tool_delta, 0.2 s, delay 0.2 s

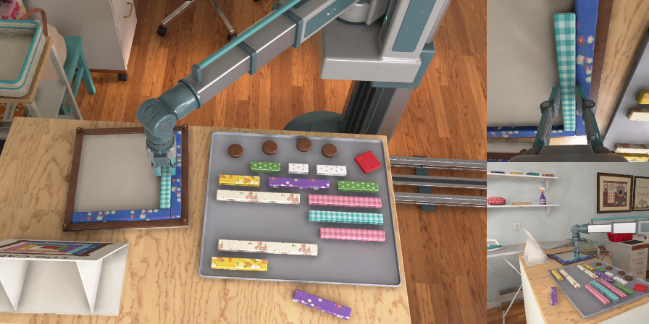R -177 1184 728, -1 100 0, 100 1 6, 27. Camera 1220, 2 84 54, 100 -3 0

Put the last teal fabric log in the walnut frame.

R500500500499501500510
